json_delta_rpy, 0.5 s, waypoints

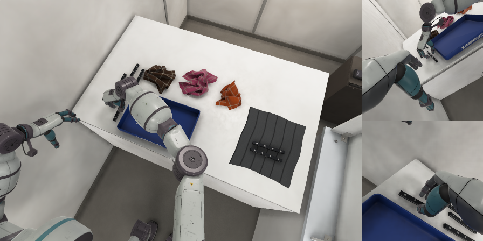R 656 481 841, 0 0 -100, -16 99 0, 28, tips 21 34 153, 30 82 155, 6 82 155. L 407 545 987, 0 0 -100, -100 0 0, 119, tips 21 13 152, 30 -130 154, 6 -130 154. Base. Camera 404 -83 1847, 30 20 -93, 45 -89 -4

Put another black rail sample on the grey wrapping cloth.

{"right": {"position": {"x": -0.5, "y": -0.4, "z": -17.3}, "rotation": {"roll": 0.0, "pitch": -0.1, "yaw": 0.0}, "grip": 0.24, "thumb": {"thumb_x": 0.2, "thumb_y": -0.2, "thumb_z": 0.0}, "index": {"index_x": 0.0, "index_y": 0.1, "index_z": 0.0}, "middle": {"middle_x": 0.0, "middle_y": -0.2, "middle_z": 0.0}}, "left": {"position": {"x": 0.1, "y": -0.1, "z": 0.1}}, "base": {"forward": -0.1, "left": -0.2, "turn_left": 0.0}}
